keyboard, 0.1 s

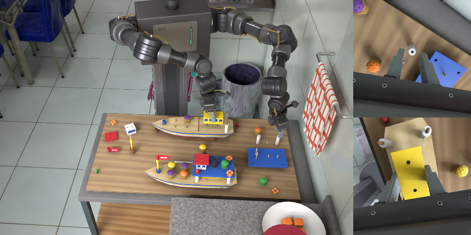R 157 1205 1244, 21 98 -1, -7 0 -100, 45. L 453 1235 1163, 20 98 5, 23 1 -97, 30. Base. Camera 1328, -1 70 72, 100 1 0

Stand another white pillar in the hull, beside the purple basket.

R> x10
